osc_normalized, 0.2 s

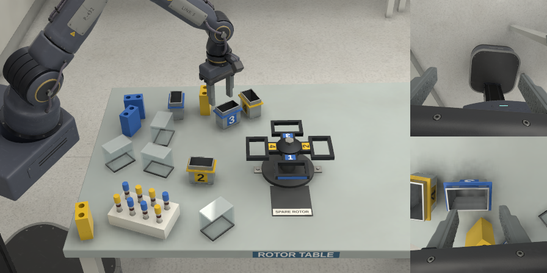R 425 -519 100, 0 0 -100, -91 42 0, 54. L 434 186 364, 0 0 -100, 0 -100 0, 110. Base. Camera -719 -1106 1015, 67 38 -64, 45 -89 -5

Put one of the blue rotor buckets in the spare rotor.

[0.019, 0.000, -0.012, 0.004, 0.009, -0.084, 0.01, 0.000, 0.000, 0.000, 0.000, 0.000, 0.000, -1.00, 0.000, 0.000, 0.000]
